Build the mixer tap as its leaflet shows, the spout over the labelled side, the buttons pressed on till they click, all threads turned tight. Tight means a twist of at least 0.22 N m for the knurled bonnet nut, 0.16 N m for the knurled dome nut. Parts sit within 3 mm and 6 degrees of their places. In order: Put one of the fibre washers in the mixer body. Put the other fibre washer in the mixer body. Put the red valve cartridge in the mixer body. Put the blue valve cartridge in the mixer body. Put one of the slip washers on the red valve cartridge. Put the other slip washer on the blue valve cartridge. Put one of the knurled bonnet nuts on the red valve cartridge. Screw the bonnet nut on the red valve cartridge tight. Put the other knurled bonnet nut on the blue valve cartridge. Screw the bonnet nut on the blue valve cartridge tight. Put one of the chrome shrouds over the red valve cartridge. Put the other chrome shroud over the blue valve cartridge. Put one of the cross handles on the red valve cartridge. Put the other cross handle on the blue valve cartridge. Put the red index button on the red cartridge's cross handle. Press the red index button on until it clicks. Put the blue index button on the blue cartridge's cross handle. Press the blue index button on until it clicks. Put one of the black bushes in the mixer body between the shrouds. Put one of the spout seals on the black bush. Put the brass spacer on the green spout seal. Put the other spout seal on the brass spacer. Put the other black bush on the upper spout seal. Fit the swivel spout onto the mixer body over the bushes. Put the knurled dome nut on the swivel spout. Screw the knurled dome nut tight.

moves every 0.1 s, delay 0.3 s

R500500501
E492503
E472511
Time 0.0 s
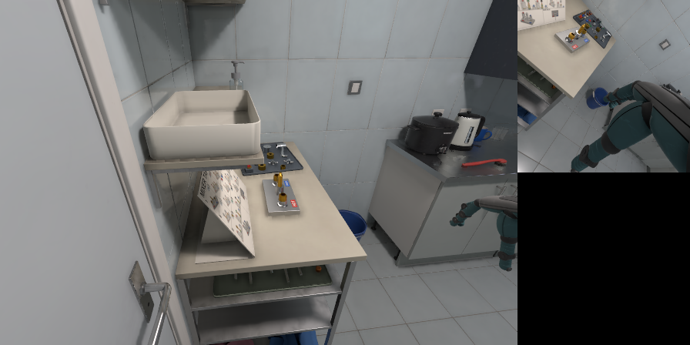C529 R596575325500600500496500600081t513490603i518589604m503590605e542552254 E498530

E442523
E410536
E380548
E357557
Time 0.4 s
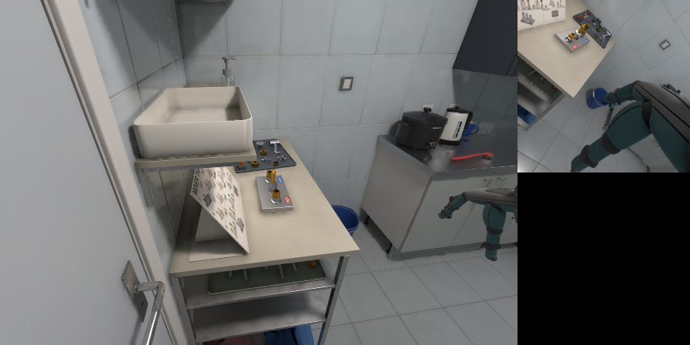C530 R593575332500600500493500600081t513490603i518589604m503590605e540552258 E493532

E343563
E339564
E346561
E362555
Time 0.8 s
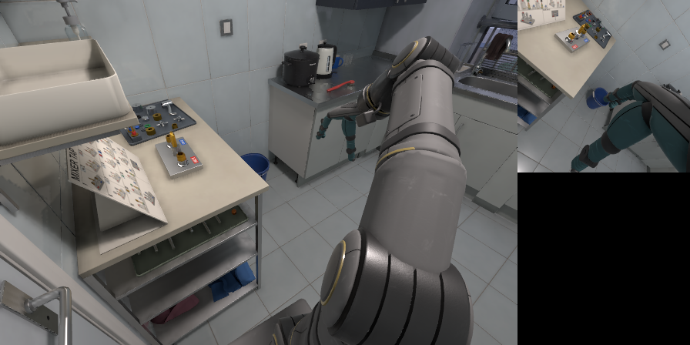C540 R544571362500600500453500588081t513490603i518589604m503590605e526548274 E462544

E387545
E420532
E454518
hold
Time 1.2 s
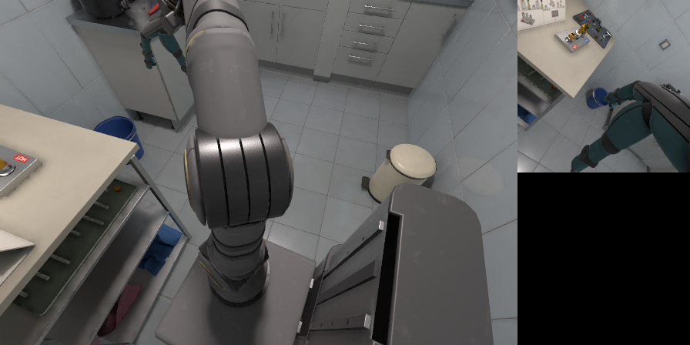C556 R455566360500600500408500539081t513490603i518589604m503590605e496544280 E427558

hold
hold
hold
hold
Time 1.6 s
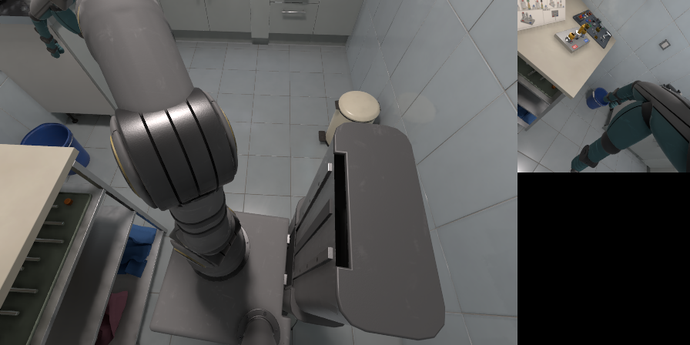C562 R424567344500600500401500514081t513490603i518589604m503590605e485544277 E418562

hold
E504500
E522495
E553487
E588478
E616471
E631468
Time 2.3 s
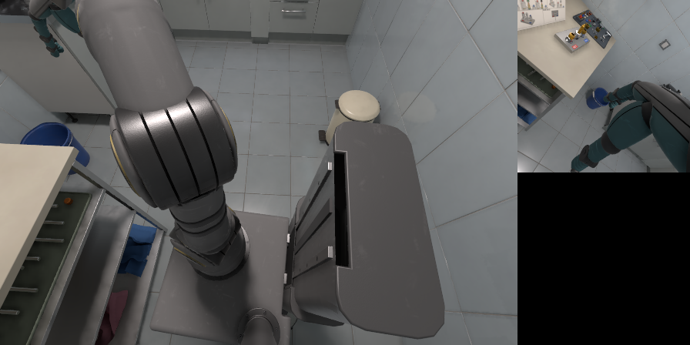C562 R424567344500600500401500514081t513490603i518589604m503590605e484544277 E420561

E628468
E609473
E575481
hold
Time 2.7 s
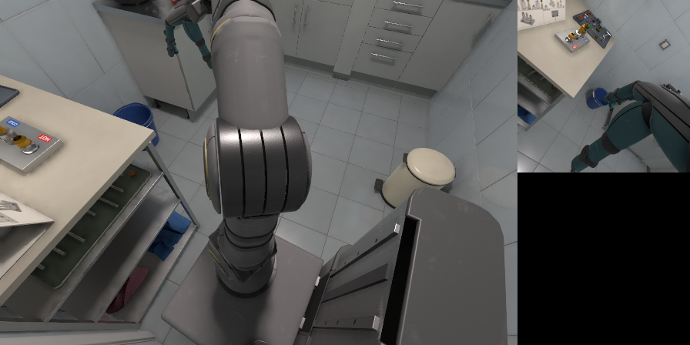C557 R466568366500600500412500548081t513490603i518589604m503590605e499545282 E447555

hold
hold
hold
hold
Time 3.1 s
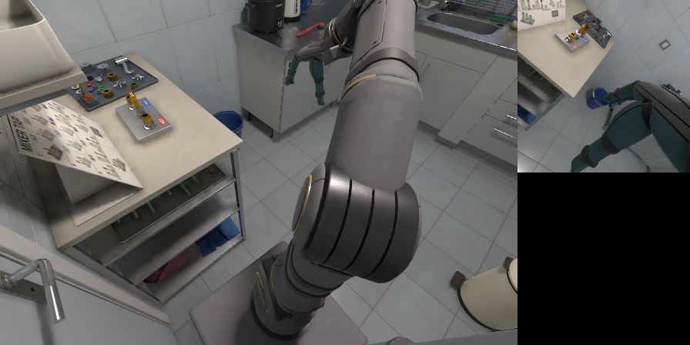C551 R525569368500600500440500580081t513490603i518589604m503590605e521546278 E465550

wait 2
B500499501
B500495504
B501490509
B502485514
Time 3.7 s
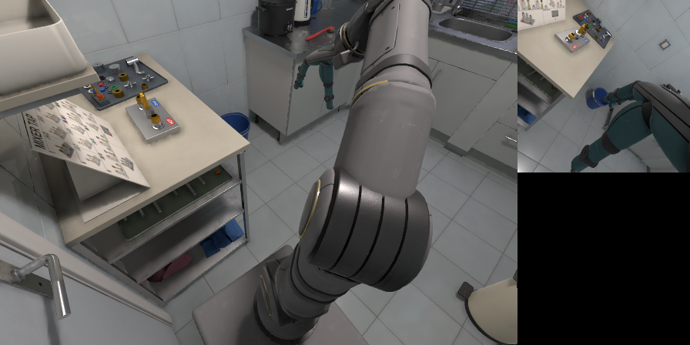C550 R529570364500600500444500583081t513490603i518589604m503590605e521547274 E466550

B502481519
B502476523
B503471528
B504466532
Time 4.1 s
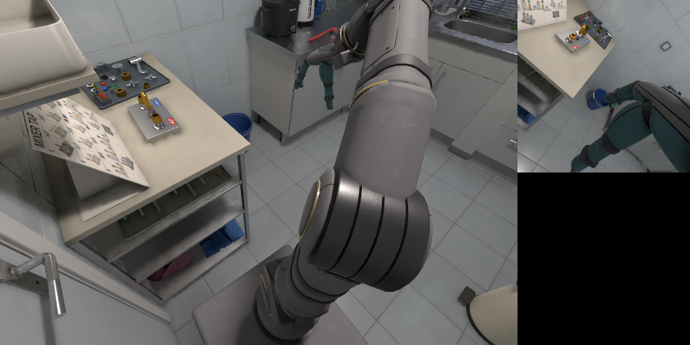C550 R525569367500600500442500581081t513490603i518589604m503590605e520546278 E466550

B505462537
B505458541
B506454545
B506450548
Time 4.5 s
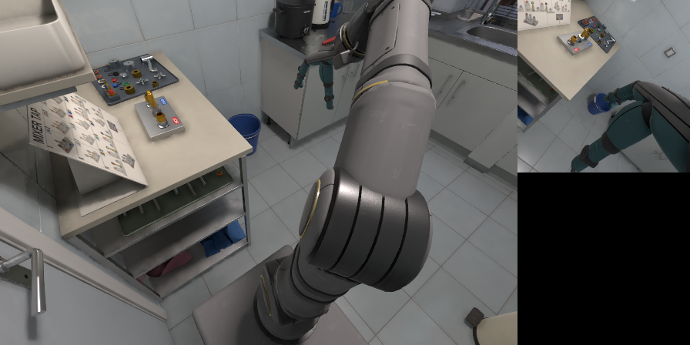C549 R530571365500600500442500581081t513490603i518589604m503590605e525548277 E466550

B507446551
B508443555
B508440558
B509437561
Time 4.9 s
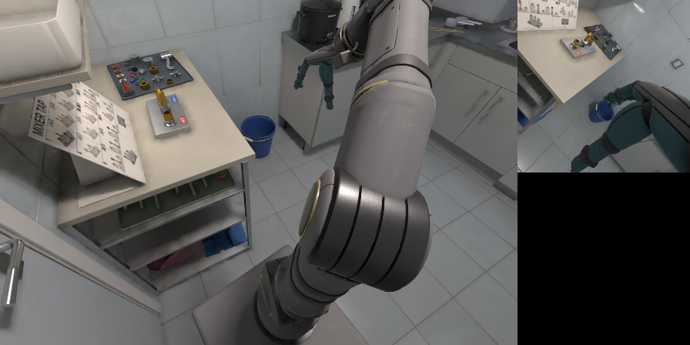C550 R531570367500600500441500581081t513490603i518589604m503590605e527547279 E466550

B509434564
B510431567
B510429569
B511427570
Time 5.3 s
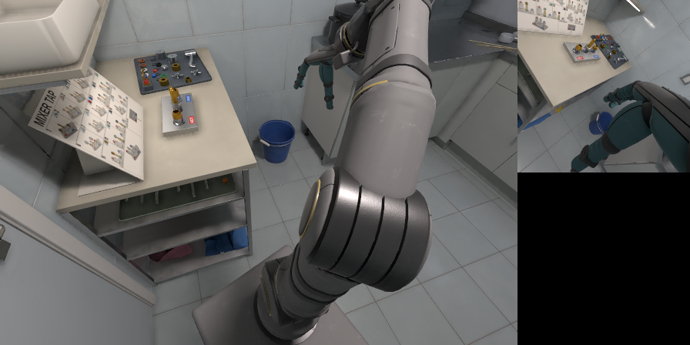C550 R532572368500600500440500580081t513490603i518589604m503590605e531549280 E466550

B511426571
B512425573
B512424574
B512423575
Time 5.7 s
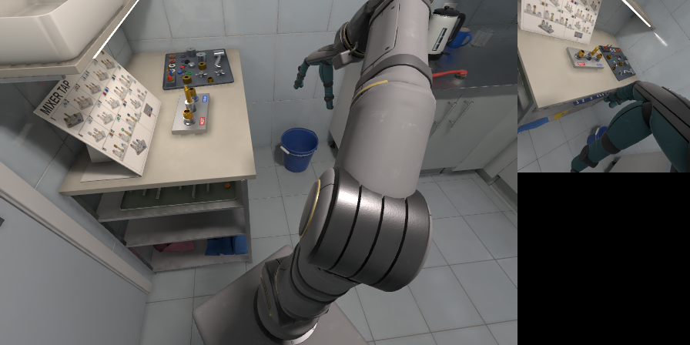C550 R530570368500600500439500579081t513490603i518589604m503590605e530547281 E466550

B511422575
B512422575
B512422575
B512423575
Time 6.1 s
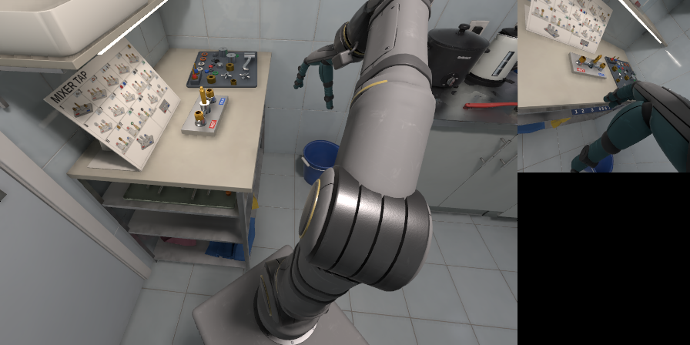C550 R533569370500600500439500579081t513490603i518589604m503590605e533546282 E466550

B511424574
B511426572
B511427571
B511429569
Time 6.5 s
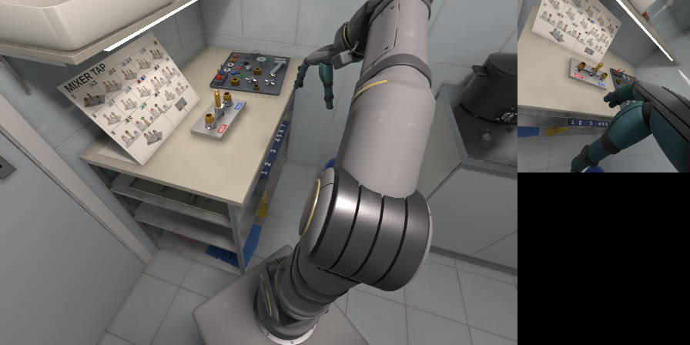C549 R530570370500600500438500579081t513490603i518589604m503590605e531547283 E466550

B510430567
B510433565
B509435562
B509439559
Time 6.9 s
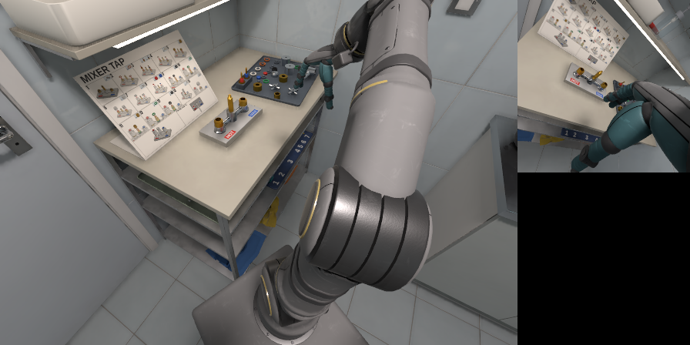C550 R530569370500600500439500579081t513490603i518589604m503590605e530547282 E466550

B508442557
B507445554
B506448550
B506452546
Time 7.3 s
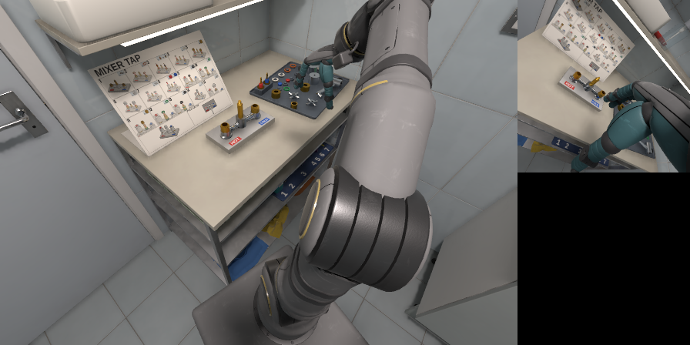C550 R536570369500600500441500580081t513490603i518589604m503590605e532547281 E466550

B506456542
B505461538
B504465534
B503469530
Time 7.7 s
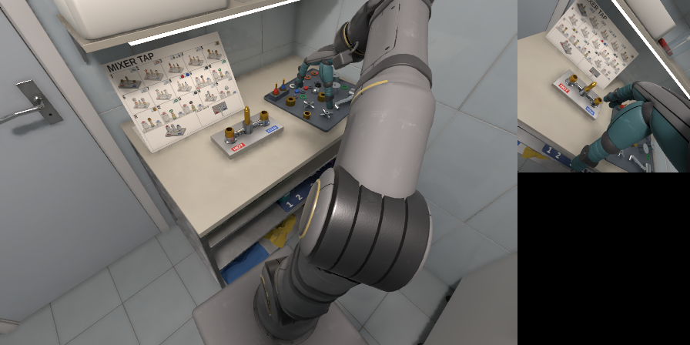C550 R532570364500600500441500580081t513490603i518589604m503590605e529547276 E466550

B503474525
B502479520
B502483516
B501488511
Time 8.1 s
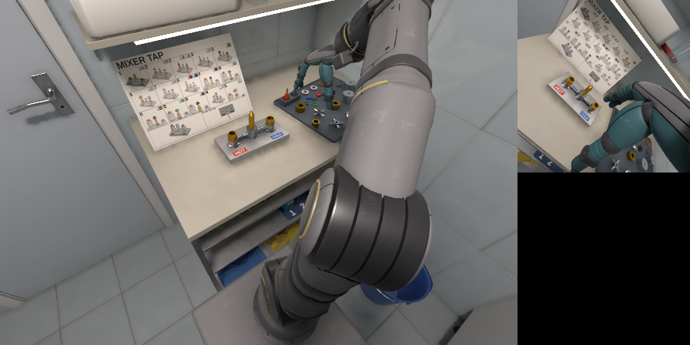C550 R532569366500600500442500581081t513490603i518589604m503590605e526546277 E466550

B501493507
B501496502
B507489500
B514477499
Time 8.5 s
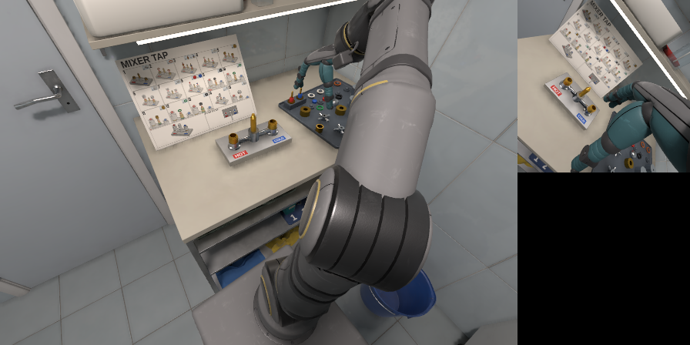C550 R531569365500600500443500582081t513490603i518589604m503590605e522546275 E466550

B519469500
B517472500
B509485500
hold
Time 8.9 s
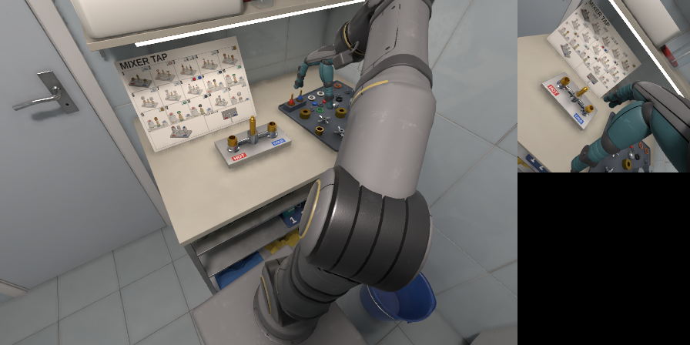C550 R530567368500600500443500582081t513490603i518589604m503590605e523545280 E466550

B500500500
hold
B502497500
B502496500
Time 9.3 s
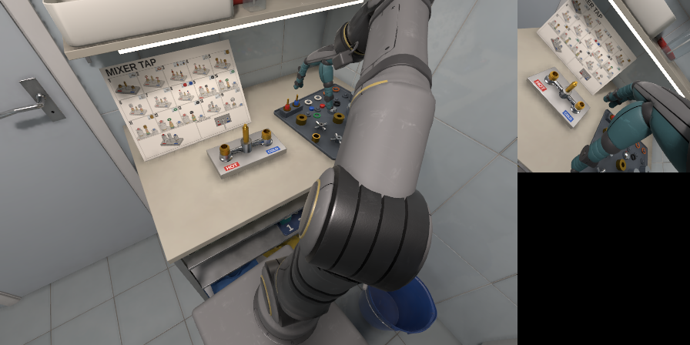C550 R527570362500600500443500582081t513490603i518589604m503590605e519547273 E466550

B503495500
B503495500
B504494500
B504494500
